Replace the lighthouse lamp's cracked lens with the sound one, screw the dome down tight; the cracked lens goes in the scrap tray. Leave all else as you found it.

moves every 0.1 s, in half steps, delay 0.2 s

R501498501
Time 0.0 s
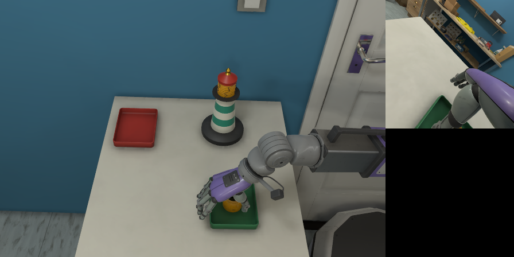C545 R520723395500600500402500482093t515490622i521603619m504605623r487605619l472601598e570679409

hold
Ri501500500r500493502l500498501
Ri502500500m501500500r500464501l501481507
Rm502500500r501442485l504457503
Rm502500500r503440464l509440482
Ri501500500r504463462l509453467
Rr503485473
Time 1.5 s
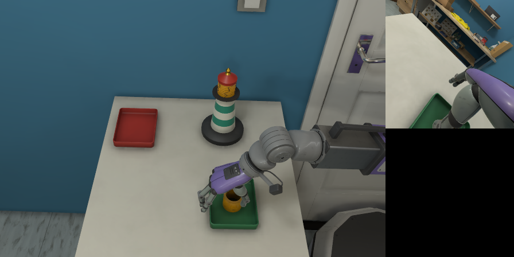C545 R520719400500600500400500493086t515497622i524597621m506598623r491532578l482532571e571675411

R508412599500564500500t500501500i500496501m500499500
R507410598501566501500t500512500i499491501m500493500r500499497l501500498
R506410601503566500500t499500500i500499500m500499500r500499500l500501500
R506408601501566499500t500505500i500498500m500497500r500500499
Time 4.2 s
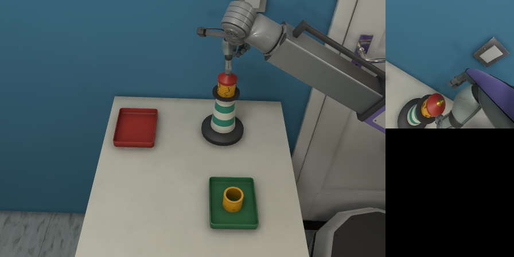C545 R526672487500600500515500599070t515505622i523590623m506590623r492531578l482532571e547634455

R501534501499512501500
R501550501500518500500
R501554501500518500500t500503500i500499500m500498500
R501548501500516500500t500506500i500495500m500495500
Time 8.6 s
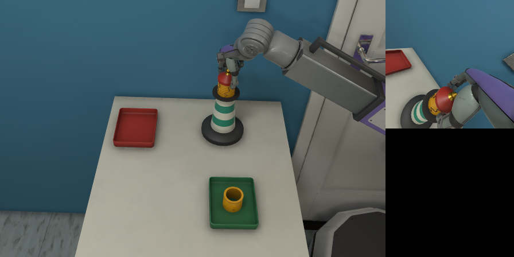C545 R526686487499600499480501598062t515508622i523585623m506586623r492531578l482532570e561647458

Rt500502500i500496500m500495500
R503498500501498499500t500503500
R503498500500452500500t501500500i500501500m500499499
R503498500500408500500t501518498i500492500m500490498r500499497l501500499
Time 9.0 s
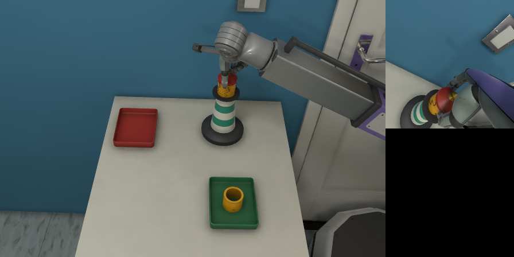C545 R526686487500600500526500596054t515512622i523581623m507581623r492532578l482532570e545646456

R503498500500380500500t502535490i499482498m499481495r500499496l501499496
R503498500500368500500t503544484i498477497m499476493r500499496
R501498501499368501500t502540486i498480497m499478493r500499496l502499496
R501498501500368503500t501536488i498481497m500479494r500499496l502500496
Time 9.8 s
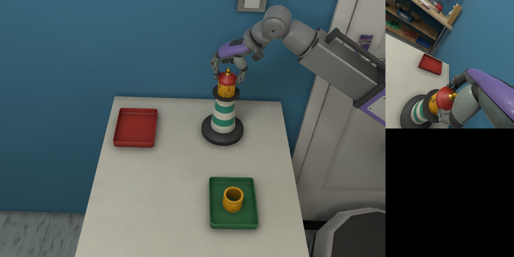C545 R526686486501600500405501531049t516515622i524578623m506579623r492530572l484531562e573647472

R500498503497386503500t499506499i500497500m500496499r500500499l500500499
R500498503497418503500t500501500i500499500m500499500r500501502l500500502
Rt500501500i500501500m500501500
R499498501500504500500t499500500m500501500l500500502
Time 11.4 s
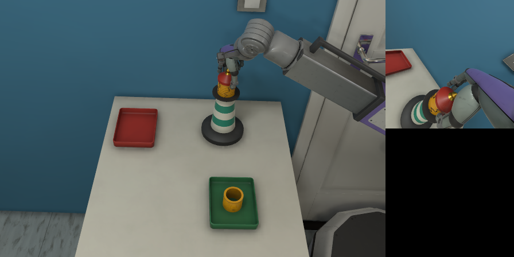C545 R526686487499600499480501598063t515508622i524587623m506586623r491531578l482532569e561647458

Ri500498500m500496500
R500498500500496497500t500501500i500498500
R501498499500450497500t501497500
R501498499500408500500
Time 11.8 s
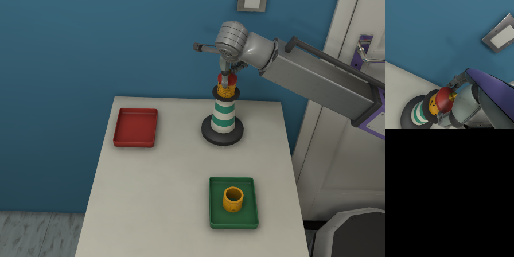C545 R526686487499600500527500596054t514511622i524581623m506581623r491531578l482532570e545646456

R503498500500380500500t501511499m500494499r500500499
R501498499500370500500t502531493i499489499m500484496r500499496l501499498
R500498500500370503500t504545484i498479497m500476492l501499496
R500498500498368504500t503545482i498478496m500475491r500499496l502499496
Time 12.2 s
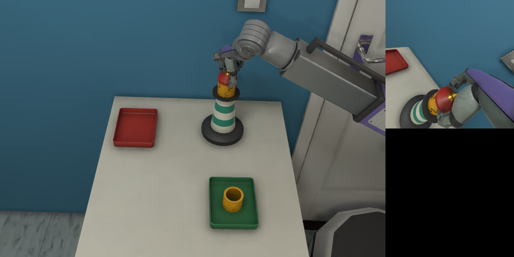C545 R526686487501600500464501593052t516513622i524580623m506579623r491531578l482532570e559646457

R501498501500368503500t503541485i498480497m500476492r500499496l502500496
R500498500500368503500t502535488i499484498m499480494r500499496l502500496
R500498500499368501500t501528492i499488499m499483496r500499496l501499496
R500498500499368501500t500520495i499492499m500488497r500499496l500499496
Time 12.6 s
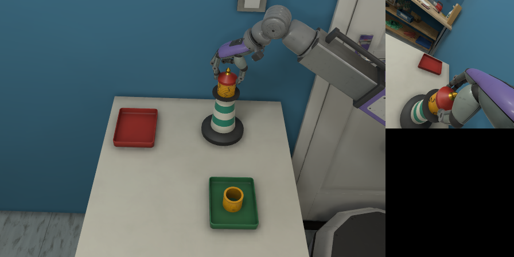C545 R526686486501600500405501531049t516515622i524579623m506579623r492530573l483531564e573647472

R500496500497386503500t500510498i499496500m501494499r500500499l500500499
R499496501497418503500t500501500i500499500m501500500r500501502l500501502
R500498500499452501500t499500500i500499500
R500498500499478501500t499500500i500501500m500501500
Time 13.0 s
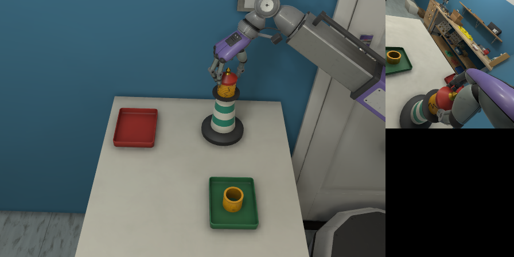C545 R526686486500600500415500447051t517513622i524580623m506580623r492529571l483531561e568646494

Rl500500501
R501498501499498499500t499500500i500501500m500502500
Rt499497499i500504500m500505500l500500501
Rt498493499i500508500m500508500r500500502l500500502
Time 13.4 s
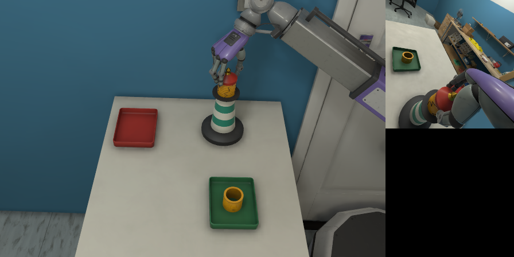C545 R526686486499600500421499439054t517512623i524581623m506581623r492530573l483531563e566646496

Rt499495500i500506500m500505500r500501503l499501504
R501498499500504500500t499499500r500501503l499501504
R501498499500518500500r500501503l499501505
R501498499500538500500l500501504
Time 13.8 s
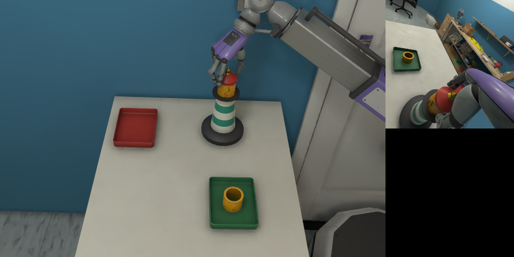C545 R526686487500600500421500439067t515506622i524588623m506587623r492531575l482531566e566646497

R501500499500574500500
R501500501500606500500
R501498501500626500500l500500501
R503496500501632501500
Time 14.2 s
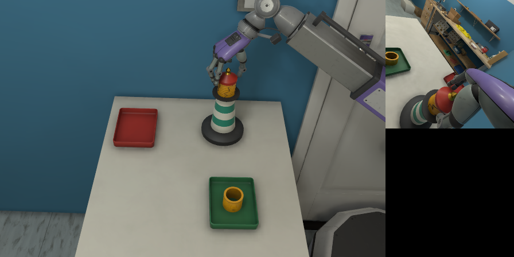C545 R526686487501600500405500470065t515507622i524588623m506587623r492531578l482532570e570647491

R501498499503632500500
R500498500503630500500
R500496500503632500500
R501496501503632500500t500501500i500499500m500498500
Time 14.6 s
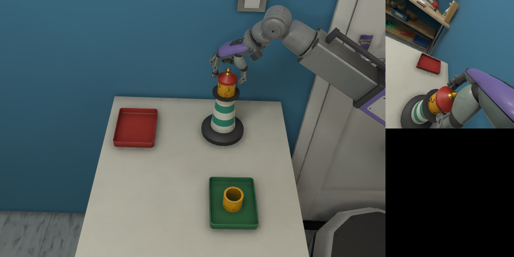C545 R526686487501600499417501555065t515507622i524588623m506587623r492532578l482532570e573647472

R501498501501632499500t500505500i500496500m500495500
R501498501501626499500
R501498499501598499500i500496500m500495500
R503498500501564499500t500502500i500496500m500495500
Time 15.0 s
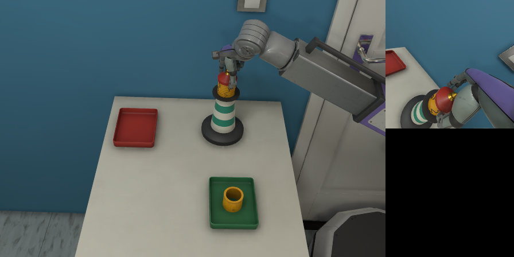C545 R526686487499600499490501600060t515510622i524585623m506584623r492532578l482532570e558646457

R503498500500518497500t500502500i500496500
R501498501500476497500t500498500i500501500m500499500
R500498500499428499500t502517498i499493500m500490498r500499498l501500499
R500498500500390500500t503535491i498484499m500481495r500499496l501499496
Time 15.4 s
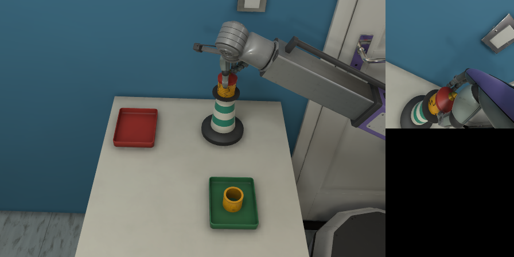C545 R526686487499600500524500597054t515512622i524581623m506580623r492532578l482532570e546646456

R503498500500372500500t505545483i498476496m500474491l502499496
R501498501501368501500t504542485i498479497m500475492r500499496l502499496
R500498500500370503500t503540486i498478497r500499496l501499496
R500498500500370503500t502535488i498482497m499479493r500499496l501499496
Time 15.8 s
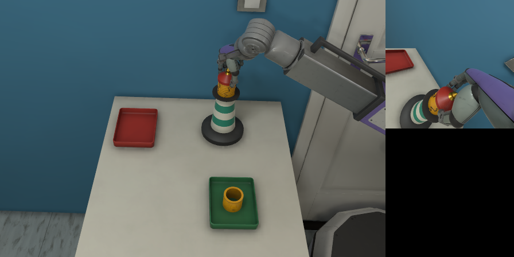C545 R526686487501600500454501589049t516515622i524579623m506579623r492531575l483531566e561647458

R500498500499370501500t502528492i499486498m500483495r500499496l501499496
R500498500499370501500t501520495i499490499m500487497r500499496l501500496
R500498500499368501500t501514497i500493500m500490498r500499496
R500498500497372503500t500509499i500496500m500493499
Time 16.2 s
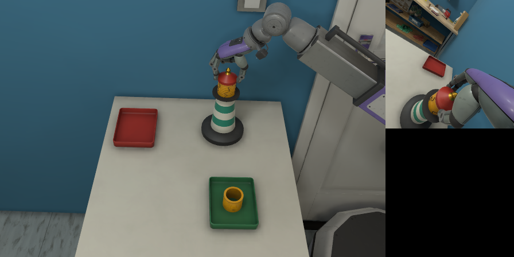C545 R526686486501600500402501520050t515515622i524579623m506579623r492529570l484530561e574647474

R500498500497400503500t500503500i500498500m500497500r500500501l500500501
R501498501499436501500t500501500i499500500m501500500r500501502
R503498500497484500500t499501500i500501500m500501500
R501498501499526499500t499501500i500501500m500501500l500500501
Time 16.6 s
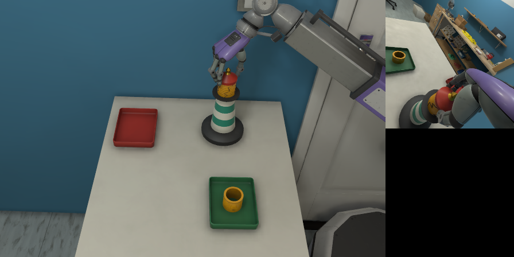C545 R526686486499600501415500447052t516512623i524580623m506579624r492529569l484530559e569646493

R501498499499574499500t499500500i500501500m500501500
R501500499500608500500t500498500i500503500m500503500
R501498499500626500500t501494499i500506500m500506499r500500502l500500503
R500498500500632500500i500506500m500506499r499501503l499501505
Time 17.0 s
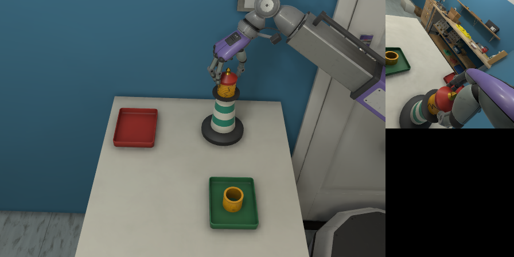C545 R526686487501600500405500470055t514511623i524581623m506581624r492529570l483530560e570646491

R500498500501634501500t500497500i500503500
R501498501501632501500t500501500r499501503
R501496501503634500500r500501503l500501502
R501496501501634499500m500498500r500501504l500502506
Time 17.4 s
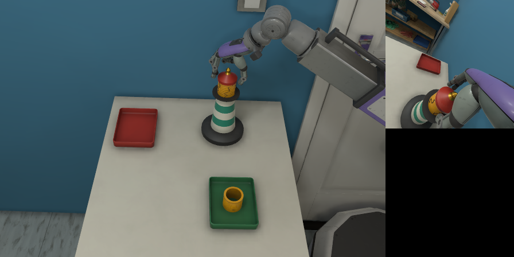C545 R526686487500600499416501555067t515506622i524588623m506587623r491530574l482531565e573647472

R500498500501632499500t500504500i500496500m500495500
R501498499501628499500t500504500i500493500l500501504
R501498499503600497500t500504500i500497500m500495500
R501498501503564497500t500503500i500497500m500495500
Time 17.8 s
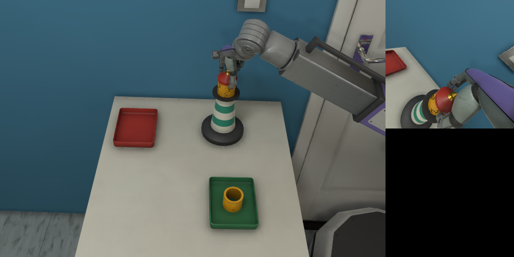C545 R526686487499600499490501599060t515509622i524585623m506584623r491532578l482532570e558646458

R501498501501518499500i500497500
R501496501500476500500t500499500
R503498500499428499500i500503500m501500500
R503498500500392500500t501518497i499494499m500491498r500499497l500500499
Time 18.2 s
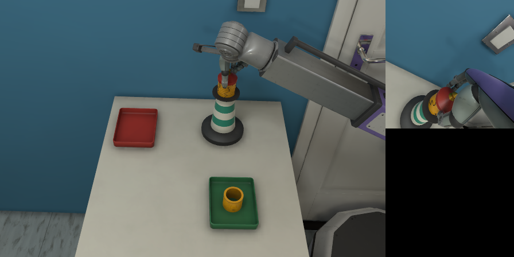C545 R526686487499600500524500597054t515512622i524580623m506580623r491532579l482532570e545646456

R503498500500372500500t502537490i498484498m500482495r500499496l501499496
R500498500500368503500t504547481i498476496m499474491r500499496
R500498500500368503500t503542484i498478497m499476493r500499496l502499496
R500498500500368503500t503539486i498479497m500477493r500499496l501499496
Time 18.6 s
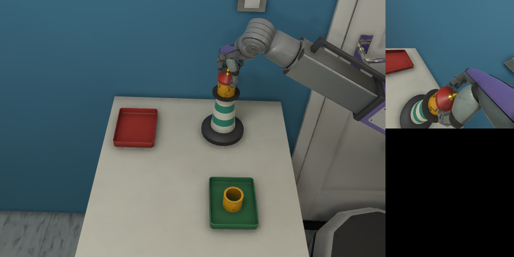C545 R526686487501600499454501589050t516515622i523580623m506580622r491531576l482532567e561646459

R500498500500370503500t503533490i499483498m501481495r500499496l501499496
R500498500499368501500t502526493i499487499m501484497r500499496l501499496
R500498500499368501500t501519496i500491500m500488498r500499496l501500496
R500498500499374501500t501512498i500494500m500492499l500500498
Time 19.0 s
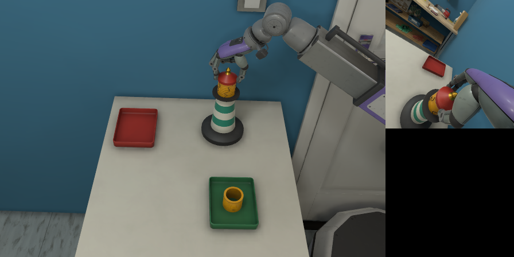C545 R526686486501600500402501520050t515515622i524580623m506580623r492530572l483530562e574647474

R500498500497402503500t500504499i500498500m500497499r500500501l500500501
R500498500497438503500t500501500i499500500m500500499
R500498500499484501500t499501500i500501500m500501500r500501502l500500502
R500498500499524499500t499500500i500501500m500501500
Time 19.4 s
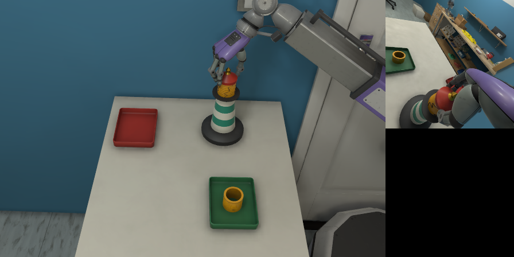C545 R526686486500600500415500447052t516513622i524580623m506580623r492529570l483530560e569646493

R501500499499572499500i500501500m500501500l500500501
R501500499499608499500t500499500i500503500m500503500
R501498499500626500500t501494499i500506500m500507500r500500502l500500503
R500496500501630501500i500506500r500501503l499501504
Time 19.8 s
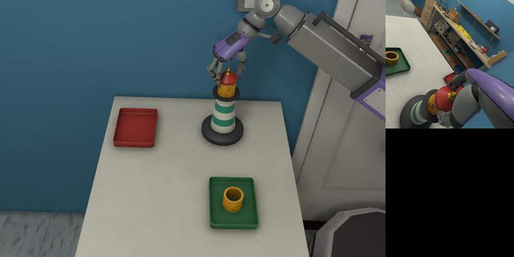C545 R526686487501600500404500470055t514511622i524582623m506581623r492530572l483530562e570646491

R501498501501634501500t500497500i500503500r500501503l499501505
R501498501503632500500m501500500r500501503
R501498501503634500500t500501500r500501503l500501505
R500496500503634500500t500502500i500501500m500498500l500502504
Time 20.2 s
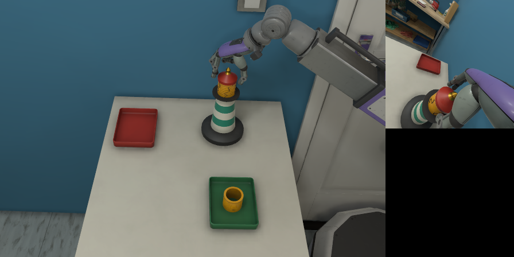C545 R526686487500600498416501555066t515506622i524588623m506588623r492531575l482531566e573647472

R501498501501632499500t500505500i500498500m500495500l500501503
R501498501501626499500i500494500m500495500
R501498499501600499500t500504500i500491500m500495500
R501498499501568499500i500497500m500495500
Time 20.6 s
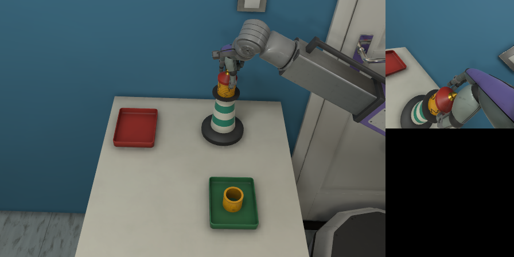C545 R526686487499600499490501600061t515510622i524586623m506584623r492532578l482532570e558646457

R503498500500534497500t500497500i500497500
R501496501500512497500t501507499m500496499r500499499
Rt502526495i499488499m499486497r500499496l501500497
Rt504543486i498479497m499478493l501499496
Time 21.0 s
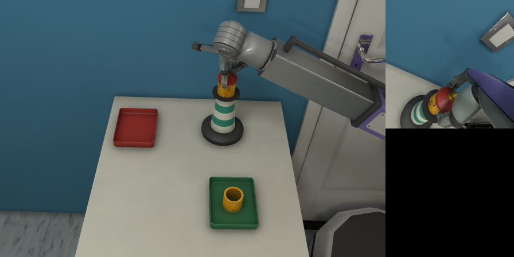C545 R526686487499600500530500595055t515511622i524581623m506581623r492532578l482532570e544646456

R503498500t504543484i498477496m499476492r500499496l502499496
R503498500500492500500t503539486r500499496l502499496
R503498500500476500500t502534489i498481497m500480494r500499496l502500496
R501498501500444500500t501528492i498485498m500483496r500499496l501499496
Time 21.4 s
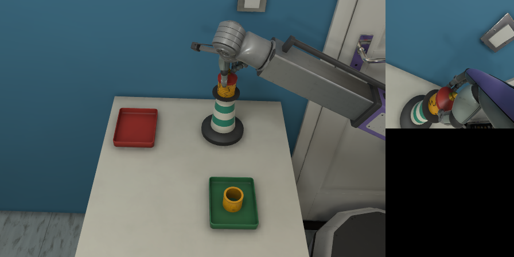C545 R526686487500600500530500595049t516515622i524579623m506579623r492530574l483531566e544645456

R501498501500408500500t500521495i499489499m500487497r500499496l501499496
R501498501500382503500t500515497i499492499m501490498r500499496l500500497
R501498501500372503500t499510498i499494500m501492499r500499496l500500498
R501498501500368503500t499507499i499496500m501493499r500499496l500500498
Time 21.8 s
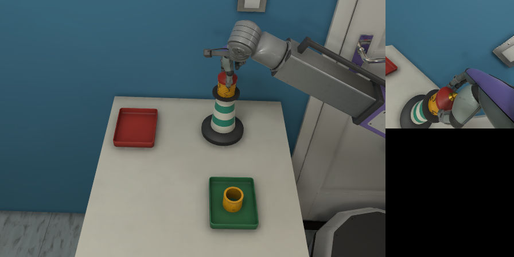C545 R526686487501600499486501599050t516515622i524579623m506580623r492529570l484530560e553646456

R501500501501368501500t499506499m500494499r500500496l500501499
R503500500500368503500t499508499m500493499
R503498500500370503500t499513498i500493500m500491499
R501498501499368501500t499516497i499491499m500490498r499500497
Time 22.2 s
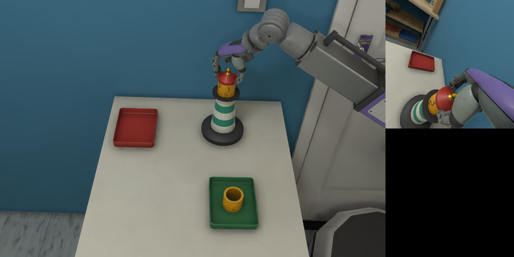C545 R526686487501600500414501551051t516513622i524579623m506579623r492528566l483531558e571647467

R501498501499368501500t499518496i499490499m500488497l501500500
R501498501497386503500t500509499i499496500m500494499r500500499
R501498501497416503500t501500500i500501500m500501500r500500501l500500501
Rt500499500i500501500l500500501
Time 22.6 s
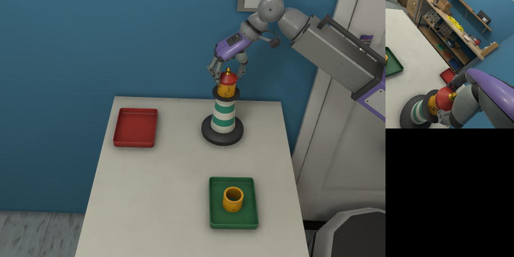C545 R526686486500600501406501465050t516514622i524578623m506579623r492529565l483531557e572646487

R501498501499504499500t499499500i500501500m500501500
R500500500499550499500i500501500m500501500
R500500500500592500500t499499500i500502500m500502500
R503498500500620500500t500495500i500505500m500506500
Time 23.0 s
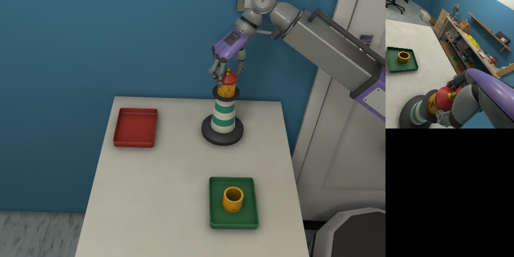C545 R526686487500600500414500448054t516512622i524581623m506581623r492529566l483531558e568646495

R503496500500630500500t500494499i500506500m500506500r500501504l500501504
R501498501501632501500t499496499r500501506l500500508
R500498500501632501500t499500500l500500505
R500498500503634500500r500501503l500501508
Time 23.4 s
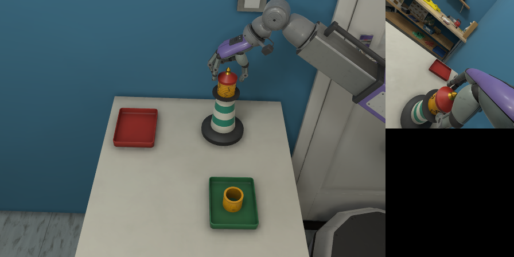C545 R526686487501600499403501524065t516506622i524586623m506587623r492529568l483531560e574647479

R500498500501632499500r499501503
R501498501503632500500t500502500i500497500m500497500r499502505l500501506
R501498501501634499500t500505500i500496500m500495500
R503496500501616499500t500505500i500496500m500495500
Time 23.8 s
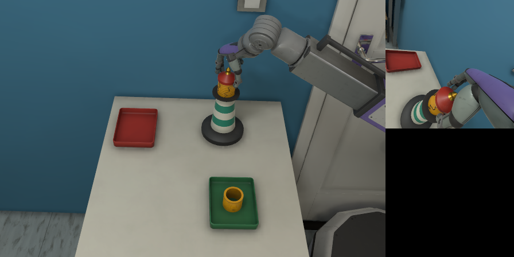C545 R526686487500600499458501591065t515507622i524587623m506587623r492531575l482532568e565647461

R500496500501582499500t500504500i500496500m500495500
Ri500496500m500496500
R500498500500496497500t500497500i500496500
R503498500500452497500t501511499i499496500m500493499r500499499l500500499
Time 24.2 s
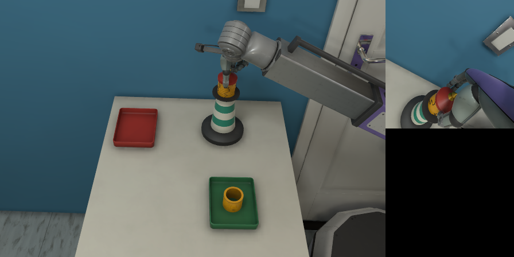C545 R526686487499600500525501597055t514511622i524582623m506581623r491532578l482532570e547645456

R503498500500408500500t503530493i499487499m500484496r500499496l501500497
R501500499500380500500t505545484i498478497m500476492l502499496
R500500500500370500500t504541485r500499496l502500496
R500498500499368501500t503538487r500499496l502500496
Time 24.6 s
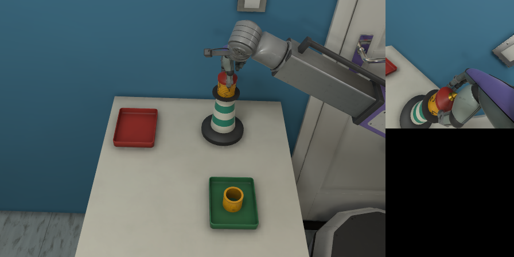C545 R526686487500600499486501599050t515514622i524579623m506579623r491531576l482532568e553646456

R500500500500368503500t502533490i498482498m499480495r500499496l501499496
R500500500500368503500t501526493i499486498m499484496r500499496l501499496
R500500500500370503500t501519496i499490499m500488497r500499496l501500496
R500498500499370501500t500513497i499493499m501490498r500499496l501500497
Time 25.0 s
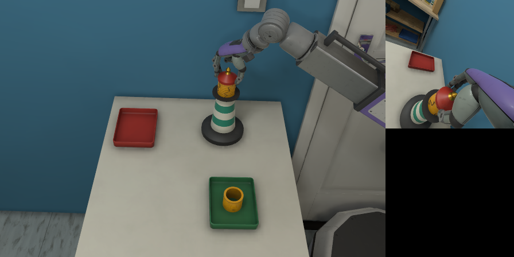C545 R526686487501600500414501551049t515515622i524579623m506579623r492530572l483531563e571647467

R500498500499368501500t500510499i499495500m501492499r500499496l500500497
R500498500499384501500t500505499i500497500m500496499r500500499l500500499
R501498501497418503500t500501500i501500500m499500500r500501502l500500502
Rt500501500i500501500m499501500l500500502
